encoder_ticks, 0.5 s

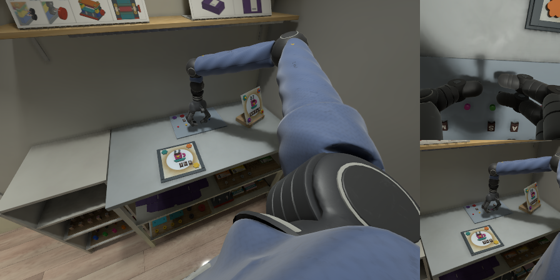R joints 104 57 -120 87 -72 10 49, 788 -550 856, -1 3 -100, 35 94 2, 21, tips 0 -22 159, 15 21 160, -15 21 160. Torso joints 673. Camera 118 -63 1493, 54 -48 -69, -66 -75 0
3231,2697,685,3034,1227,2162,2608,21,0,-22,159,15,21,160,-15,21,160,673

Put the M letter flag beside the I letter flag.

3213,2643,649,2811,1234,2229,2443,21,0,-22,159,15,21,160,-15,21,160,673
